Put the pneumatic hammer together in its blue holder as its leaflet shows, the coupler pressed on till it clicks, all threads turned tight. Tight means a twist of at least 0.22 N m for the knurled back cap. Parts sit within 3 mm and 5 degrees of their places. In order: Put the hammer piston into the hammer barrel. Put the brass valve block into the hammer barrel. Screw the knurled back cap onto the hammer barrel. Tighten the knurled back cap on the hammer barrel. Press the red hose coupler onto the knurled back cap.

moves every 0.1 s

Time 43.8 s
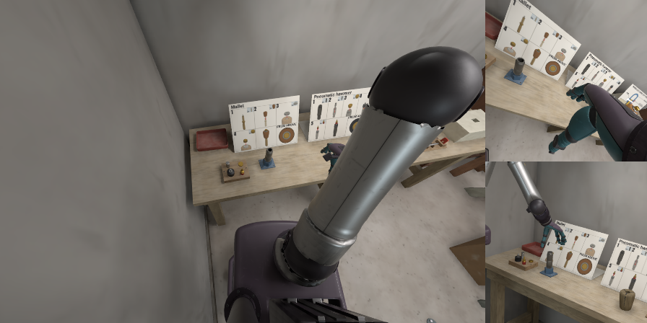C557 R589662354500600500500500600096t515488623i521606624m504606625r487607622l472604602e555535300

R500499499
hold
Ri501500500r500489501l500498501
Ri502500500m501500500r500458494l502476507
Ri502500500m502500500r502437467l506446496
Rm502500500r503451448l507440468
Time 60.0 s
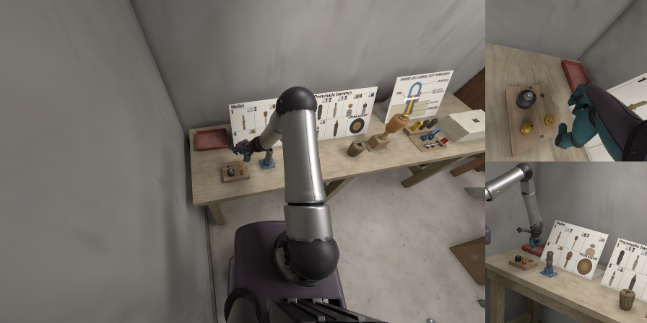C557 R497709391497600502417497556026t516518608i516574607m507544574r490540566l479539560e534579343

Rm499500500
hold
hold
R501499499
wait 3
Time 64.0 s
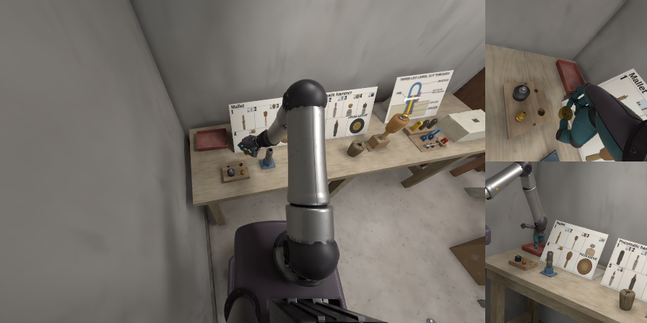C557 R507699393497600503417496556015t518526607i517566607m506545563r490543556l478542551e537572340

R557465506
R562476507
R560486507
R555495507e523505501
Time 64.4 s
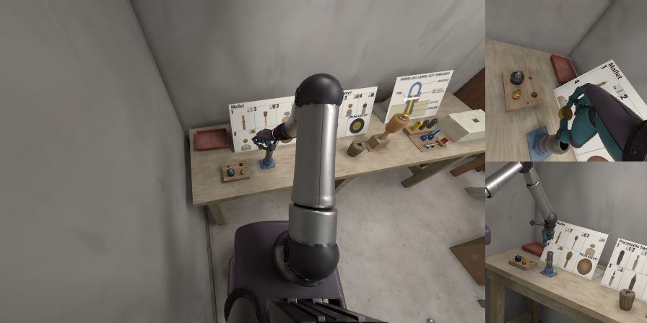C557 R526691396497600502417496556015t518526607i517566607m506545563r490543556l478542551e542566336

R544502505
R532505503
R520505501
hold
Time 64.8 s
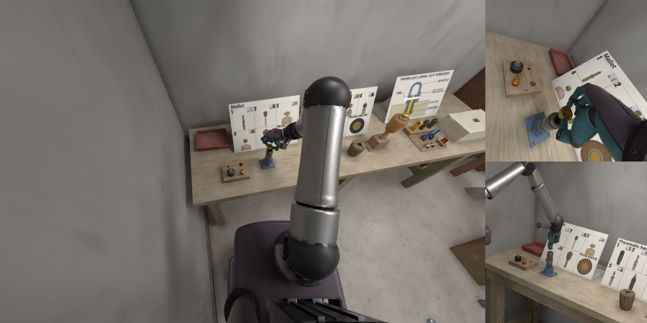C557 R536693397497600502417496556015t518526607i517566607m506545563r490543556l478542551e548568337

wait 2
R501499499
hold
R501500499500500499500
R501504499500500498500
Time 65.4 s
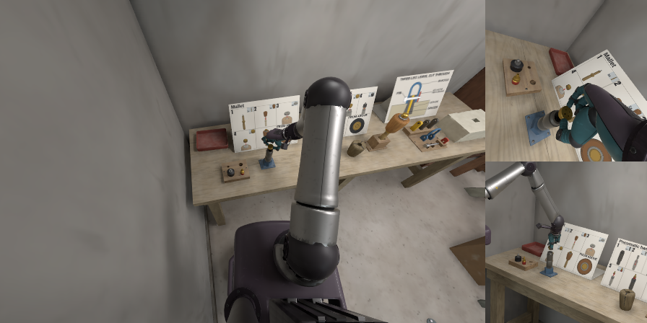C557 R537693397497600502417497556015t518526607i517566607m506545563r490543556l478542551e548569337

R501509499500500497500
R501512499
R501512499
R500511499
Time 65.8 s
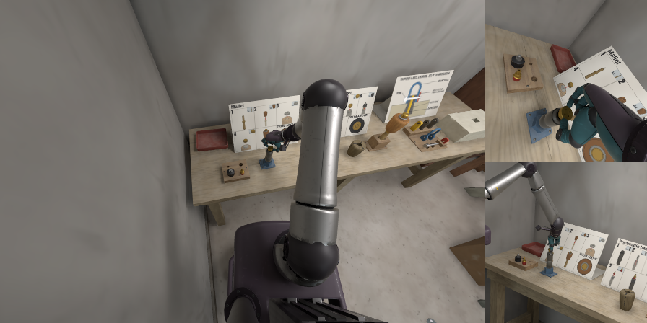C557 R537697397500600502417499556015t518526607i517566607m506545563r490543556l478542551e548571339

R500509499
R500506499
hold
hold
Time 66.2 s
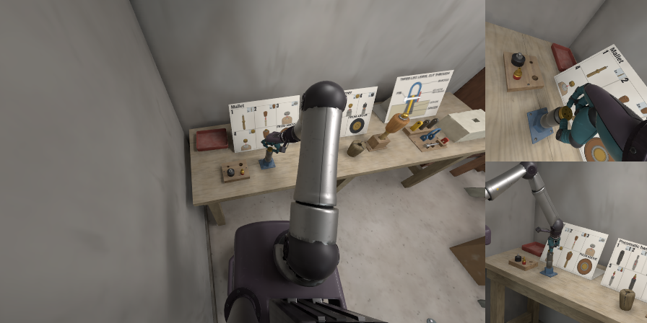C557 R537699397500600502417499556015t518526607i517566607m506545563r490543556l478542551e548573340

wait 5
R500499499
hold
hold
R500500499501499500500t500504498i501496499
R500499499501498500500t500501500i500499500
R500495499t500498500i500502500
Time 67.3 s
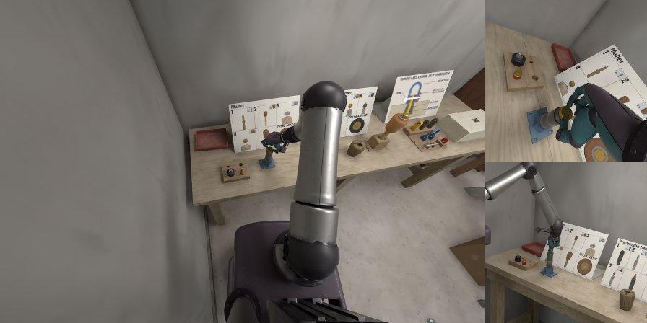C557 R537699397500600502417498556015t518526607i517567608m506545563r490543556l478542551e549573340

R500489499t499495501i499504500
R500481499t499491500i499511499m500499503r500499502l500499501
R500475499t498488502i498513502m500499506r500497503l501497503
R500476499t498492502i498509503r500498506l500499504
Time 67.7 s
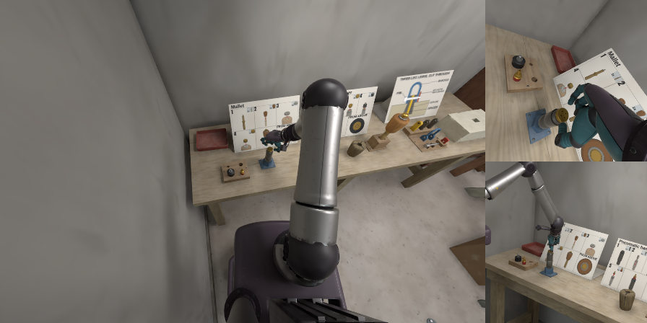C557 R537694397500600503416498555029t516517608i516577608m506544566r490541558l478541552e547569338

R500481499i499503502m500500506r500499504l500499503
R501489499m500500505l501499506
Rm500499505r500500502
Rr500500502
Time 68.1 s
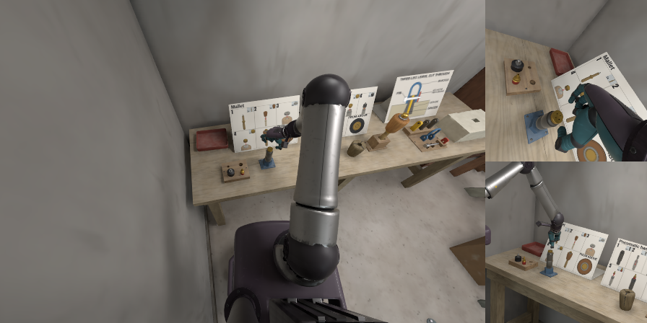C557 R537690397500600503416498555034t515513609i515580610m506544573r490540562l479539558e546566336

Rr500500502
R500499499r500500502
Rr500500502
Rt500500501i500501502m500500501
Rt501496507i501507509m499501512
Rt502488513i502516514m498515535
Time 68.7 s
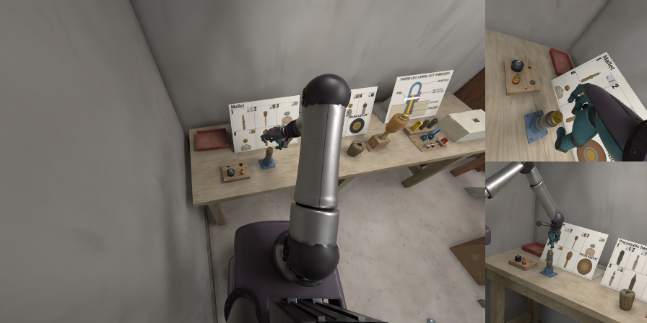C557 R537690397500600503416498555039t516510614i515586617m506543583r490540565l479539559e546566336

Rt501481512i506520511m499537546
Rt498481506i507513505m501557535r500500501
Rt501487501i506504501m502546515
Rt499494499i503503499m501527502
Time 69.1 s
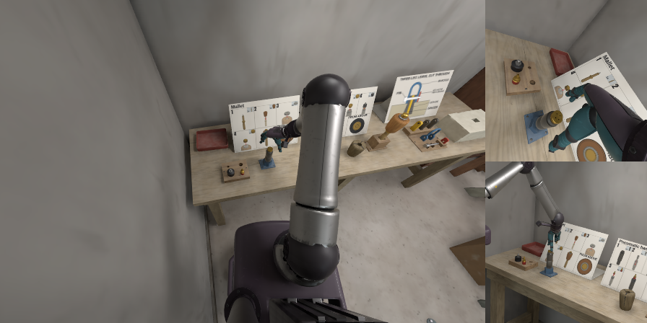C557 R537690397500600503416498555096t516488623i523603625m506600626r490540566l479539559e546566336

hold
hold
R493499496500498500500t500512502i500486501m500489500
R483500492500496500500t500516502i500484502
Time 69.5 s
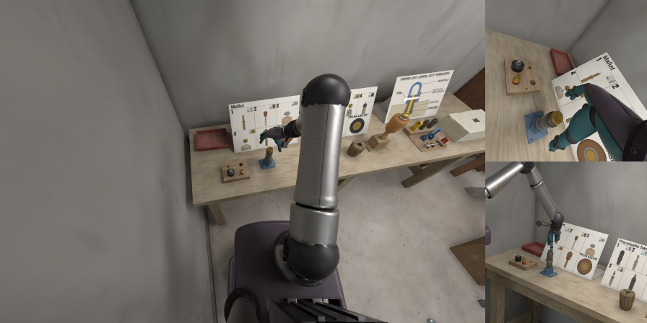C557 R536690397500600503416498554088t515494624i523597626m506599626r490540566l479539559e546566336

R466501485499492500500t500514501i500487501m500489500
R451502479499488499500t500510500i500490500m500489500e482495499
R440505475499484499500t500509500i500491500m500488500
R435508472499482500500t500510500i500492500m500488500
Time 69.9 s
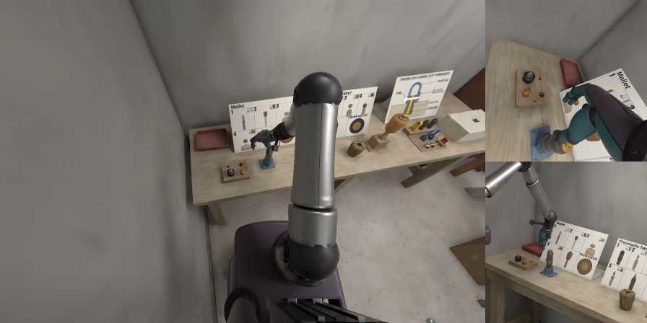C557 R520691391500600502409500542059t515509625i523583626m506584626r490540566l479539559e541565336

R434511472499480500500t500503500i500501500m500500499
R434515471499480500500i500497500m500497500
R434519472499480500500t500502500
R437523473499481500500i500498500m500497500r500500499
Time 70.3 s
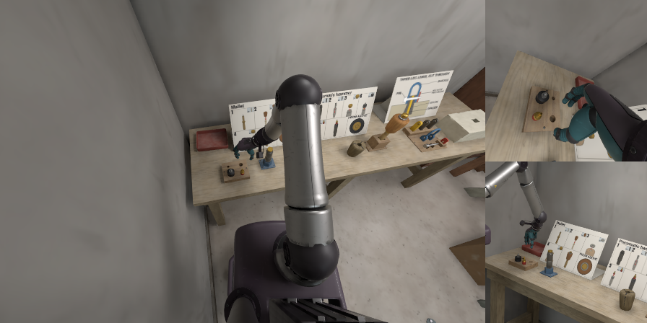C557 R499696382500600500402500521052t515512625i523580626m506580626r490540566l479539559e532567337

R445527477500484500500i500499500m500498500r499500500e475523510
R454529480500487500500t500503499i500497499m500497499
R469526485500492500500t500501500i500500499m500499500
R480519490
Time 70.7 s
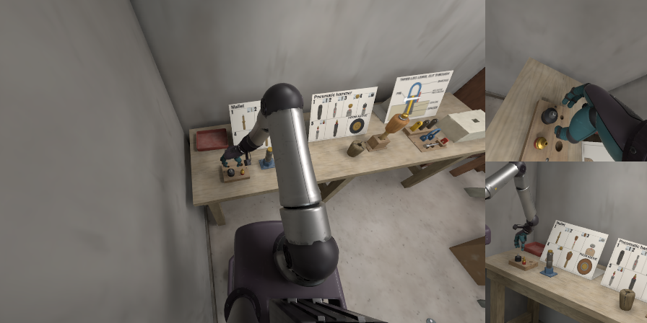C557 R484705376501600500400501507048t515515625i523578625m506578625r490540566l479539559e524574340

R490511494t500499500r501500500
R496505497
hold
hold
hold
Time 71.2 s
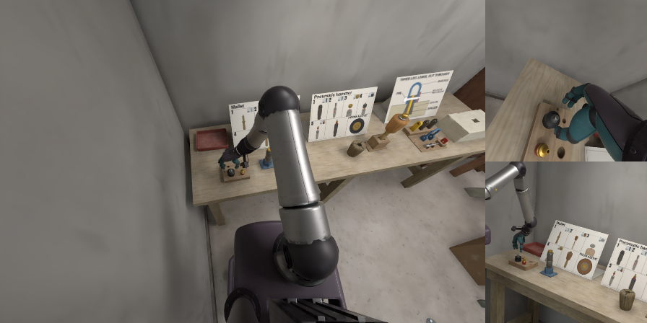C557 R483708375500600500400500507050t515514625i523580625m506579625r491540566l479539559e523576341

R500506499
R500513499
R500524499
R500531500
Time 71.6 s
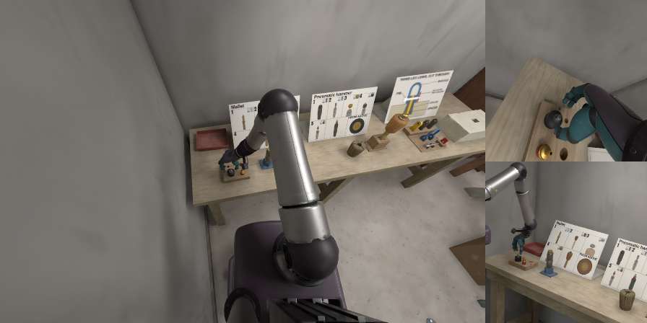C557 R482712375500600500400500507050t515514624i523580625m506579625r491540566l479539559e523579342

R501531499
R501527499t500505500i500496500m500495500
R501519499
R501513499t500505500i500496500m500495500
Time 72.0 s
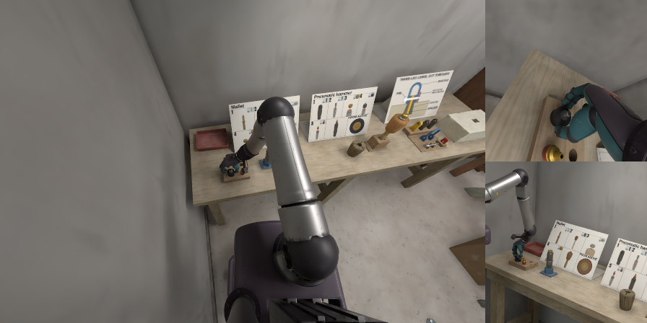C557 R482721375500600500400500507043t515518625i523576625m506574625r491540566l479539559e523588345

R501508499t500499500i500496500m501495500
Rt500499500i500496500m501495500
Ri500496501m500495500
Ri500496501m499500500
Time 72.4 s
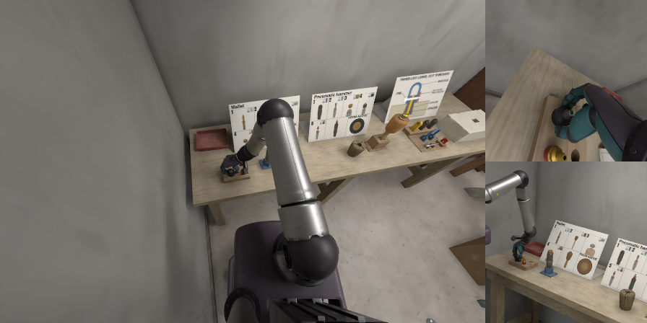C557 R482723375500600500400500507039t515517625i523572626m506570626r491540566l479539559e523590346

R501499499i500495500m500501500
Ri500493500
Rt500507499i500496499m500496499
Rt501516498i499493498m500492498r500500497l500500498
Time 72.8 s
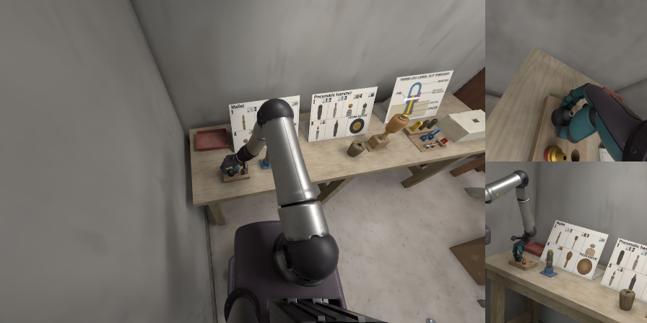C557 R482723375500600500400500507036t515517624i524569626m506569625r491540566l479539559e523590346

Rt501517497m500492498
Rt501517497i499492498r500500497l501500497
R501494499500499501500t501519496i499491497m500492497r500500497
R501486499500497501500l501501497
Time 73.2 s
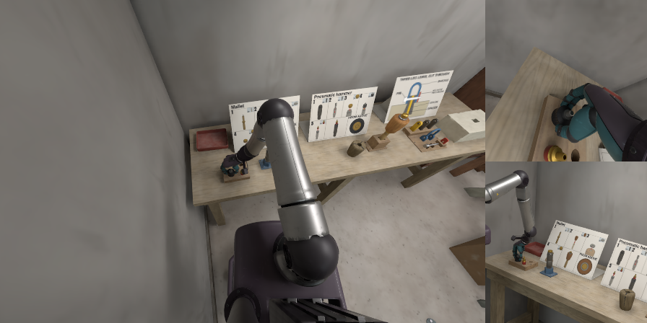C557 R482723375500600500400500507034t515519624i524569626m507568625r491540562l480539556e523589345

R503472500500493500500r499500497e498480493
R506457501500486500500r499500497l500500498
R512447504500480500500t502519496i498490498l500500498
R519445506500476500500t502522495i498489498m499490497r500501497l500500498
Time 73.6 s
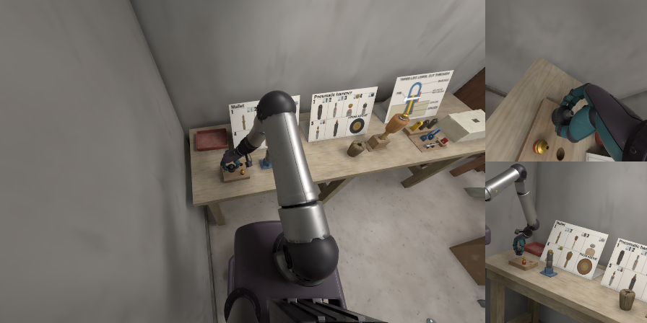C557 R483711376500600500400500494034t515519624i524569625m507568625r490540559l479539553e522581342

R526449509500475500500t502525494i498487497m499489496l500501498
R532455510500474499500t502526493
R536461512499474499500r500501499l500501499
R539467514499474500500r500502499l500501499
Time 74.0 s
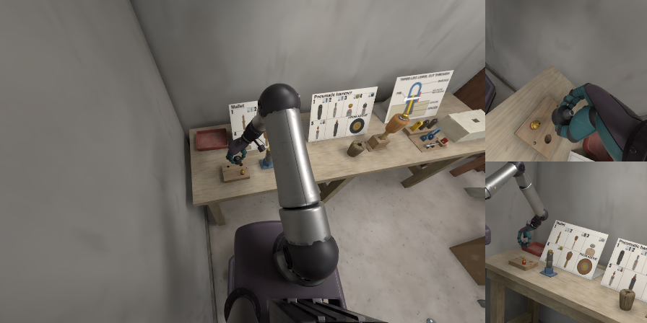C557 R494695380500600501407500463034t515520624i524569626m506568625r490541557l478541551e522574339

R542472515499474500500
R545476516500474500500
R547480517500474500500
R549484518500474499500
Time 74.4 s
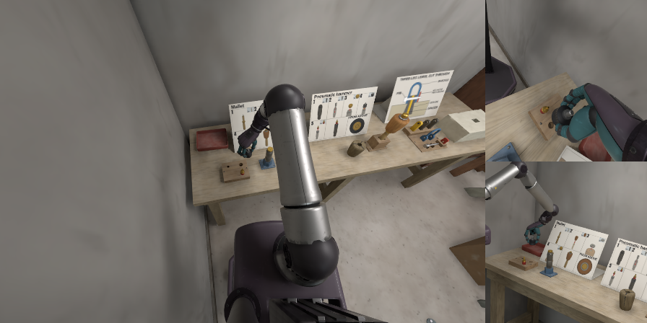C557 R506688384500600500420500441033t515520624i524569626m506568625r490542556l478541551e525575340

R551488519500474499500e508523512
R555492520500474499500e502530513
R555497520499476500500e504535513
R554501519499480500500e507538514
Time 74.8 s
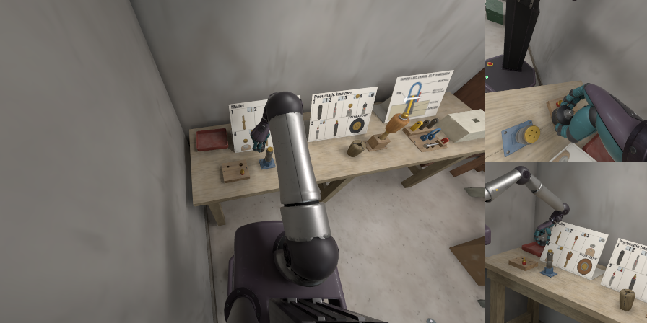C557 R525685392500600500442500418033t515520624i524569626m506568625r490542556l478541551e527583344

R546503516500486500500e509533512
R536505512
R523504507
hold
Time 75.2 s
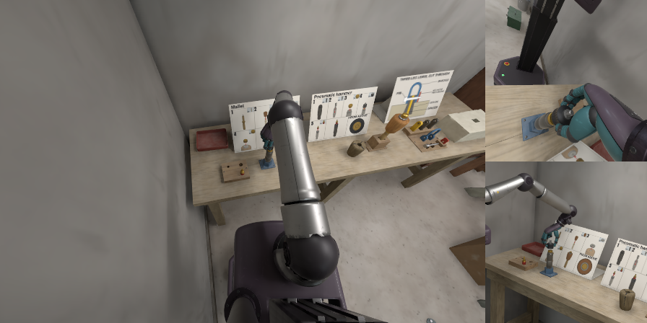C557 R535687396500600500450500413033t515520624i524569626m506568625r490542556l478541551e530592347

hold
hold
R501499499
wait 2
R500503498
R500507497
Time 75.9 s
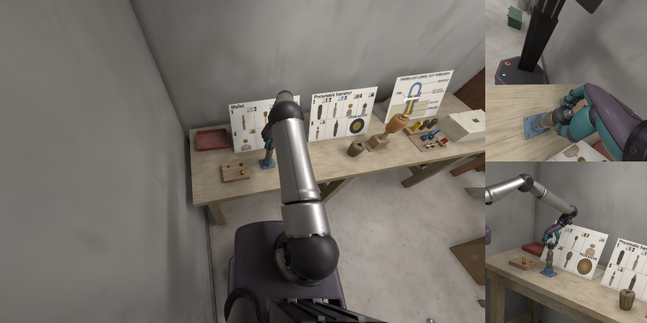C557 R537687397500600500450500413033t515520624i524569626m506568625r490542556l478541551e531593347

R499510497500500501500
R500510497
R500509498
R501509499
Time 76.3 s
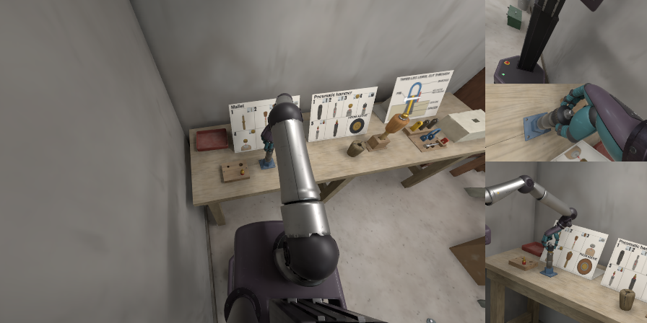C557 R536691396499600500450500413033t515520624i524569626m506568625r490542556l478541551e531595348

R501510499
R501510499500500499500
hold
R500502499
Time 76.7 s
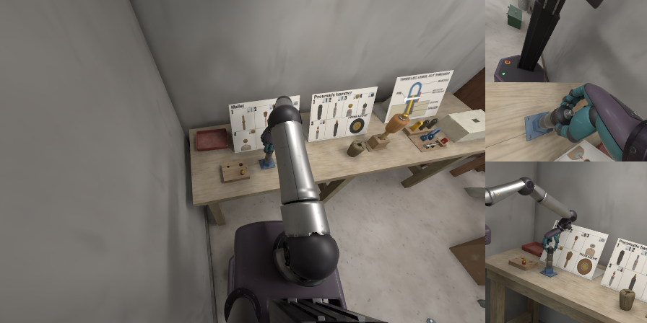C557 R536694396500600500450500413033t515520624i524569626m506568625r490542556l478541551e531598348

hold
hold
R500501499500509500500
R500501499500521500500t501524494i498486496m500488496
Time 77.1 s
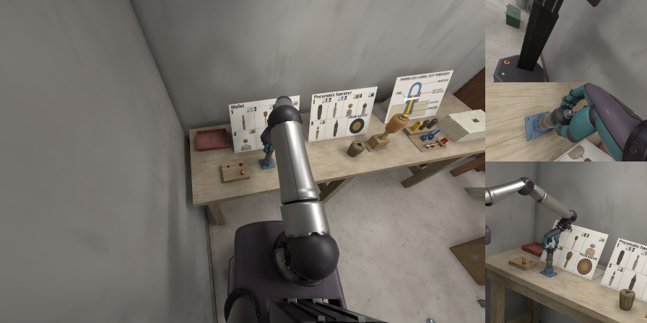C557 R536694396500600500449500414033t515520624i524569626m506568625r490542556l478541551e531598349

R500501499500540500500
R500501499500555500500
R501500499500566500500e517463491
R500500499500571500500
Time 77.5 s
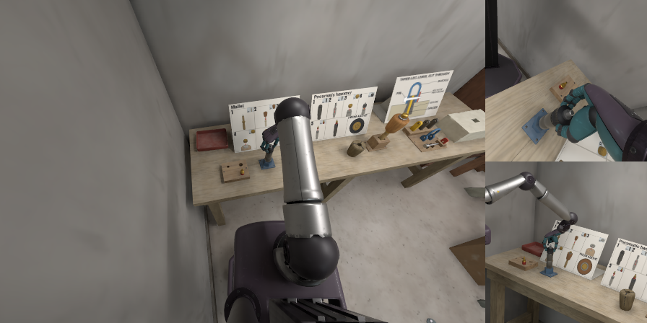C557 R536694396500600500409500459033t515520624i524568625m506568625r490542556l478541551e535590347

R500500499500572501500
R500500498501572501500
R501500498501572500500
R501500499500572500500
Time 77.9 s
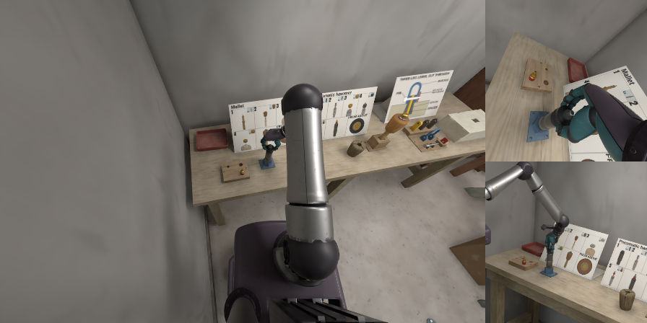C557 R536694397500600500404500528034t514520624i524568625m506568625r490542556l478541551e537576342

R500500499500571500500
R500499499500569500500e494471482
R501500497499566500500t504526493e477479485
R501500496499562500500e449490487
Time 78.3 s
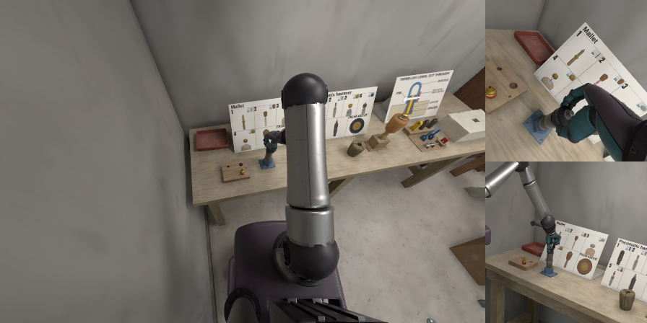C557 R536694397500600500459500591034t514519624i524568625m506568625r490542556l478541551e534566336

R501500497499561500500e425501487
R500500498500564499500
R500500499500568499500
R500499498501570499500
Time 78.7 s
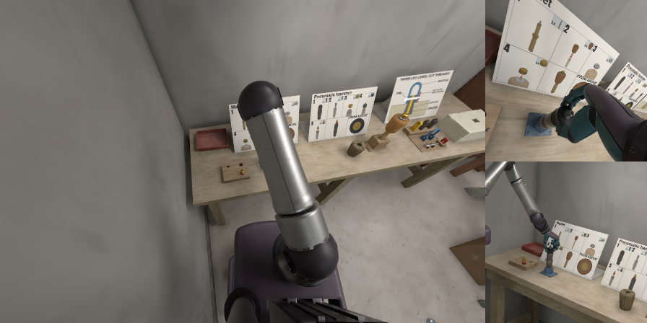C557 R537694397500600499530501596033t515520624i524568625m506568625r490542556l478541551e510567331

R499499498501571499500
R498499499501571499500e433544480
R498499500500571500500
R498499500500571500500
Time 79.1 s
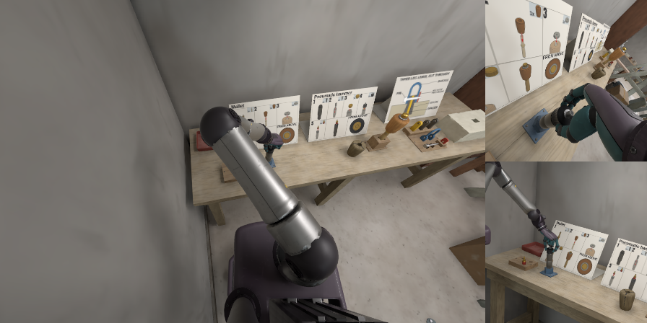C557 R537694397500600500589500546033t515520624i524568625m506568625r490542556l478541551e487579325

R499499500500571500500
R498499500500572499500
R498499500500572500500
R499499500500571500500
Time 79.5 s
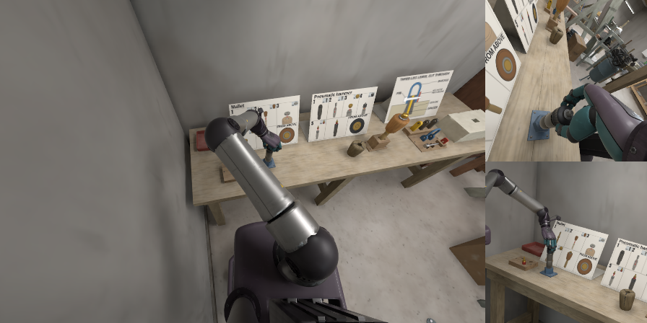C557 R537694397500600501595500467033t515520624i524568625m506568625r490542556l478541551e487592330

R499499500500571501500
R499499499499571501500
R500499500499564501500t502514497i499492498m500493497
R500499500499550501500t500501500i500499500m500499500
